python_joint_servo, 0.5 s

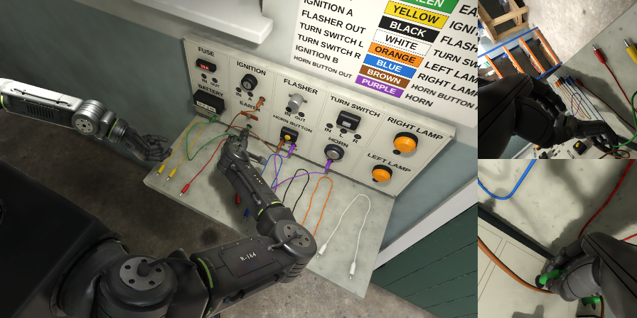R joints 50 33 -80 89 10 -37 -97, 622 -78 76, 98 20 -1, -7 31 -95, 0, tips 12 33 103, 21 48 106, 6 41 103, -9 36 47, -18 35 43. L joints 67 62 -97 128 79 -16 -107, 416 62 162, 77 -51 -39, 63 72 30, 21, tips 13 -23 104, 19 -56 105, 5 -56 105, -8 -34 55, -18 -33 50. Torso joints 765. Base. Camera 82 -361 868, 47 27 -84, 49 -87 -1
right.servo_j([0.872, 0.576, -1.398, 1.554, 0.174, -0.638, -1.688])
right.gripper.move(0.000)
right.move_thumb(0.012, 0.033, 0.103)
right.move_index(0.021, 0.048, 0.106)
right.move_middle(0.006, 0.041, 0.103)
right.move_ring(-0.009, 0.036, 0.047)
right.move_little(-0.018, 0.035, 0.043)
left.servo_j([1.165, 1.081, -1.691, 2.231, 1.375, -0.276, -1.861])
left.gripper.move(0.021)
left.move_thumb(0.013, -0.023, 0.104)
left.move_index(0.019, -0.056, 0.105)
left.move_middle(0.005, -0.056, 0.105)
left.move_ring(-0.008, -0.034, 0.055)
left.move_little(-0.018, -0.033, 0.050)
torso.move(0.765)
base.move(0.000, 0.000, 0.000)

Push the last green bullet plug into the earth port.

right.servo_j([0.897, 0.555, -1.403, 1.514, 0.197, -0.626, -1.703])
right.move_thumb(0.015, 0.050, 0.096)
right.move_index(0.018, 0.036, 0.101)
right.move_middle(0.005, 0.036, 0.100)
right.move_little(-0.018, 0.034, 0.044)
left.servo_j([1.168, 1.079, -1.694, 2.226, 1.391, -0.274, -1.874])
left.move_middle(0.005, -0.057, 0.105)
left.move_ring(-0.008, -0.034, 0.054)
